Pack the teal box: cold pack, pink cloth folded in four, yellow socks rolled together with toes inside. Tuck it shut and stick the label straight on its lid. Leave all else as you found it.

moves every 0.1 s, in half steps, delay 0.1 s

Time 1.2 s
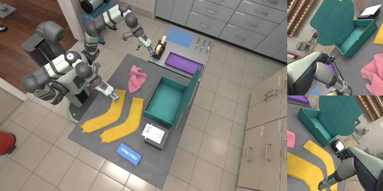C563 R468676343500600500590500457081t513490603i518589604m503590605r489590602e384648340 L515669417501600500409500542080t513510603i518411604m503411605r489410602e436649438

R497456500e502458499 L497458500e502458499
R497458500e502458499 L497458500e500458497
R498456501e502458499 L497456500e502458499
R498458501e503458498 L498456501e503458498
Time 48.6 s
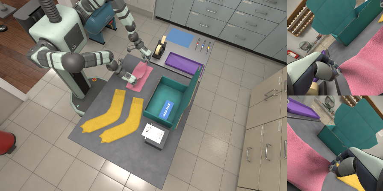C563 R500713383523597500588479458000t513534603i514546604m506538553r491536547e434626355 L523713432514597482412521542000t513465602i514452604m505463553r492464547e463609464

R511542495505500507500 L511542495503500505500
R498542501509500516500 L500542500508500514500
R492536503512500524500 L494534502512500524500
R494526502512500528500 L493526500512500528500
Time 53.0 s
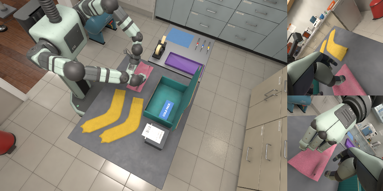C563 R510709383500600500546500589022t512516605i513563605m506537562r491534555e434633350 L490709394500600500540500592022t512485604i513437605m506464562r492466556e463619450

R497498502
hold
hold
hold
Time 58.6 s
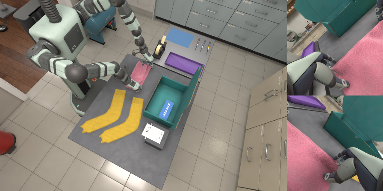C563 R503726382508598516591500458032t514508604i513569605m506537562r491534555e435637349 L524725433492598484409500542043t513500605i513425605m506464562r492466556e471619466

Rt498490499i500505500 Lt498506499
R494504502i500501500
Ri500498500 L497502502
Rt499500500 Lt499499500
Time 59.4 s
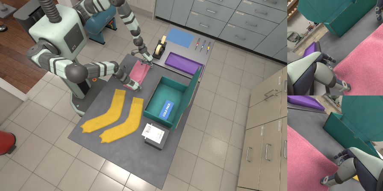C563 R502726382512598514590495456044t513498604i513574605m506537562r491534555e435637349 L523725433497598482409504540049t513504604i513421605m506464562r492466556e471618466

R488498501486512473500t500505500i500498500e514518517 L490494507490492475500t500495500i500503500r500500501
R491502501489510481500t500506500r500500501 L492498506492492481500i500502499m500500501r500500501
R491504501492508486500i500497500 L493500505494492487500t500495500i500503500
R494506502494508487500t499507501 L492502503495494489500t500495500i500504500
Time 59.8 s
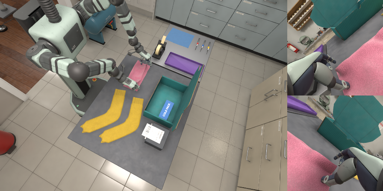C563 R501724382528596504584477451039t513502604i513571605m505537562r492534556e437638352 L522723435512596476408520534044t513501604i513426605m505464562r492466556e471618467

R494506502492508489500t499506501i500497500 L492502503496494488500t499494500i500504500
R491506501492510489500t499505500i500498500 L492504503496492488500i500504500
R491508501493510490500 L492504503496492488500t500495500
R496508501495506493500t499503500 L494504502497494492500t500495500
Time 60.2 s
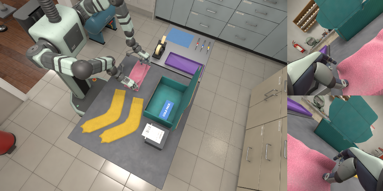C563 R499724382536593498579469447031t514509604i513568605m505537562r492534556e439640356 L520723435521594474408528529036t513496604i513430605m505464563r492466556e471618466

Rt499503500i500494500r500500499 Lt500498501i500501500r500500499
Rt499500500i500499500 Lt500494500i501507499m500500498r500500498
R499506498499500498500 L500504500t499500500i500500499m500499500r500500499
R499504498 Lt499499500i500498500
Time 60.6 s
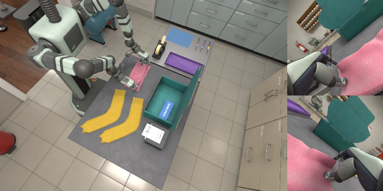C563 R499724382537593497577467446025t514513604i513566605m505537562r492534555e441642359 L520723436523594474408530527029t514490604i513434605m505464562r492466555e471619466

Lm500500501r500500501
Rt499500501i500498500r500500501 L498504501t499499500i500502500
R494506499498504497500t499501501i500497500 L496504501500506500500t499498500i500503500
R491506501495506493500t499506500i500493499m501500498r500500498e513510530 L493506500500512500500t499494500i500507500m500500498r500500499
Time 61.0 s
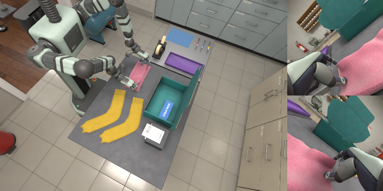C563 R499724382538592496577466446025t514514604i513566605m505537562r492534555e441642359 L520723435523594474409530527029t513489604i513432605m505463563r492466555e471619466

R491508504493508493500t499501500i500498500m501500500r500499500e518510543 L493506500500514500500t499498500i500502500m500500499r500499500e506512498
R492508506493508493500t499502500i500496500e515512543 L494506502500516500500t499496500i500504500r500500501
R492506503499504498500t499499500i500499500m500500501r500500501e508502526 L493504500500512500500t499497500i500504500m500500501r500500501
R494508502505500507500t499503500i500494499m500500499r500501499e500488507 L491504501501508502500t499497500
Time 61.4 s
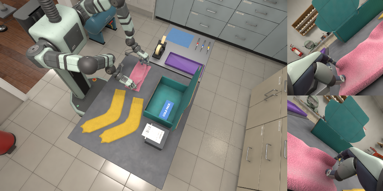C563 R498724383542590491573461443015t513521604i513561605m506537562r492533555e444643366 L519724435520594472412530537020t514483604i513437605m505463562r492466556e472620466

R496508501508500511500t500505499i501492498m500500497r500500497 L491504501502508503500t499498500i500504500
R497506500509498513500i501492499 L493506500503508505500t499498500i500504500
R499506498512496521500t500503500i501494499m500500497r500500498 L496506501506508513500t499499501i500504500
R500504497517496527500m500500497r500500498 L499506498512508521500t499499501i500504500
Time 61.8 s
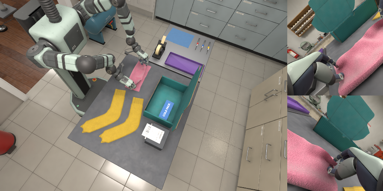C563 R497725384534594497576470442005t514528602i514553604m506537559r492533553e442640364 L517725436515595472413526542012t514477603i513442605m505463562r492466556e472620467

R503504498521494529500t499501501i500497500r500500498 L500506497517508527500t499500501i500504500
R503504498521494529500t499501501i500497500m500500497r500500498 L500506497516506530500
R502504499514496520500t499501500r500500498 L500504497511504519500t499497499i500506498m500500498r500500498
Rt499502500i500496500m500500498r500500498 Lt500494499i501508498m500500497
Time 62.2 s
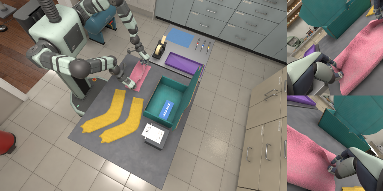C563 R497726384514598511582495442001t514530603i514550604m506537556r492534550e438636355 L517725436496598482412505547006t513474604i513446605m505463562r492466556e470618465

Rm500501498r500501498 L497502502i501507498r500500497
Ri500499500 Lm500500497
Rt500500501m500501500r500501500 Lr500500498
R497504500t500499501i500501500m500500502r500501501 Lt499499500i500501500m500500497r500500498
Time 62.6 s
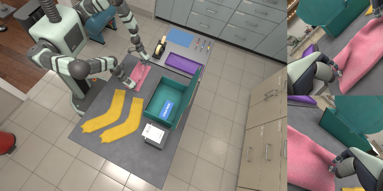C563 R497726384513598512582496443000t513531603i514548604m506537553r492535548e437636354 L517725436495598483412504548000t514470603i514452603m505463558r492466553e470617465

Rt499498501i499502501m500499503r500500502 Lt499501500i499499501r500500498
Rm500500502r500500502
Rt499497501m500500502r500499502 L500502500501494502500t499502501i499498501
R500504497501500502500t499496501i499503501r500499503 L504502499501488502500t499503501i499497501m500501503r500500502
Rt499492501i499507501m500498504r500499504 L503500498501488502500t499508501i499492501m500500504r500500504
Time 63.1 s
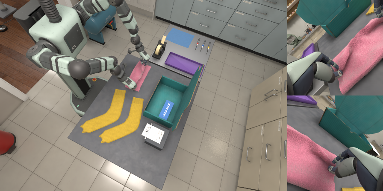C563 R498726384513598512582496443000t513531604i513549604m506537557r492534551e437636354 L517725436495598483411503546001t514471603i513451605m506463556r492466551e470617465

R502504496t499495501i499504501r500500504 L503502498501490502500t499503501i500497501r500500505
R502506496500498503500t499492501i499508501m499499503 L504502499501492502500t499506501i500495500m500499503r500500503
R502506496t499494501i499506501m499500502 L504502499500494500500t499504501i500499500
R501506494t500491501i500510501 L504504499500494500500t499508501i500496500
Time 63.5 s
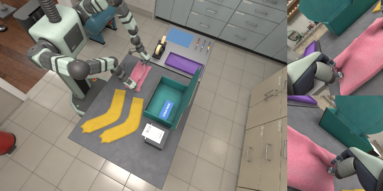C563 R498726383512598513583498444005t513526604i513553605m505535560r492534555e437636354 L518725435495598483408502539008t513475604i513446605m506463561r492466555e469617463

R502506496t500493501i500507501m500501501 L504504499500494500500t499505500i500499500m500500501
R500506497t499490500i499509500m500501501 L503504498t499507500i500496500
R500506497t499492500i499500500 L503504498500496500500t498504500i499500500
R500506497500500500500t499489500i500501500 L504504499t498507500i499496500
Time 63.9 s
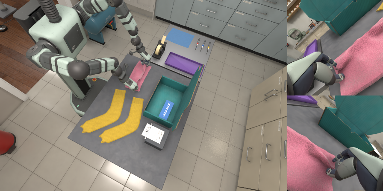C563 R499726382511598513583498444015t513521604i513562606m505536562r492534555e437636353 L519725435495598483407502536015t513481604i513442605m506463562r492466555e469617462

R500504497t498490500 L504504499501498502500t499505500i500498500
R500504497t498488500i500504500 L504504499501498502500t499507500i500495500
Rt499489500 L503504500500496500500t499510499i500493500
R497504500t499492500 Lt499510499i500493500
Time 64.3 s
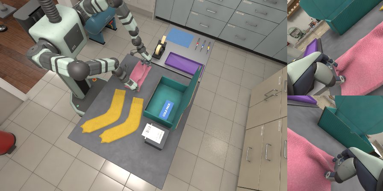C563 R500726382511598514583498444025t513512604i513563606m505536562r492534555e437636353 L521725435495598483406501534022t513486604i513439605m506463562r492466555e469617462

L498502501
Ri500498500 L497502500
Rt500506500i501494499r500500499 Lt499504501i500501500
Rt500511500i501490498m500500497r500500497 Lt500495501i500505500r500500499
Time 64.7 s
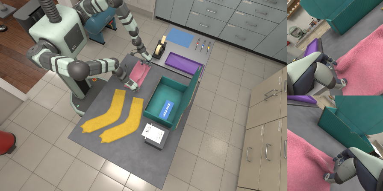C563 R500726382511598514583498444029t513509604i513563606m505536562r492534555e437636353 L521725435495598483406501533032t512493603i513433605m506463562r492466555e469617462

R496494501500500500500 L496492501t501489501i501509499m500500497r500500497
R496482501t500510500i500495499 L496480501t501489500i501508499
R492466503500498500500t500500501i499507501m500500502r500500502 L494464502t501490499i501508499
R486452505m500500502 L486452505500502500500t499499500i499496501m500500503r500500502
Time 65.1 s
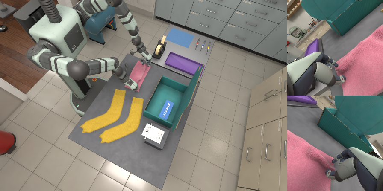C563 R500724382511598514583499444014t513519604i513555604m505536559r492534553e436635353 L521723435495598483406501533018t513484604i513442605m506463560r492466553e468616462

R470460513500494500500 L471462511500506500500t499501500r500500503
R463480516500490500500t500499500m500500501r500500501e488490486 L463482514500506500500
Rm500500501 Lt500501500i500498500
R494500502 L494500502
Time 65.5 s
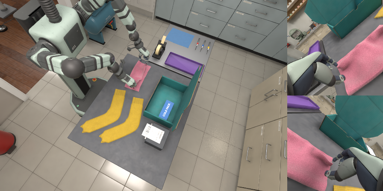C563 R494717384510598514586499448020t513516605i513563605m505536562r492534555e433630351 L515717437494598483407501536020t512483604i513438606m506463563r492466555e463609464

R500500500
hold
hold
R507500500500494500500 L505502494500504500500
